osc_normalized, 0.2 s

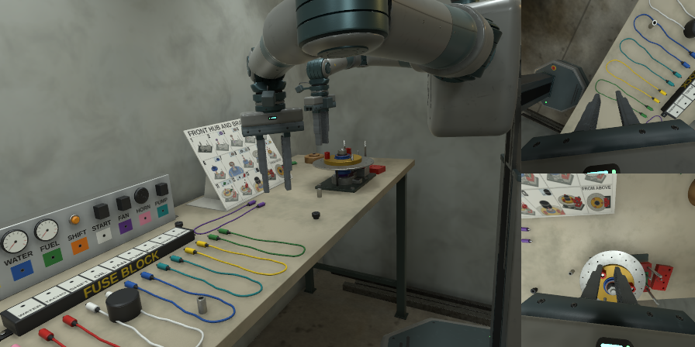R 489 -214 165, 0 0 -100, -38 -92 0, 28. L 435 376 171, 0 -1 -100, 87 50 0, 37. Base. Camera 130 1095 394, 42 -88 -24, -91 -41 -9

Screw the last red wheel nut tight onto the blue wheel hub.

[0.180, -0.190, 0.039, 0.000, 0.000, 0.000, 0.56, 0.027, 0.279, -0.056, 0.002, 0.011, 0.107, 0.42, 0.000, 0.000, 0.000]
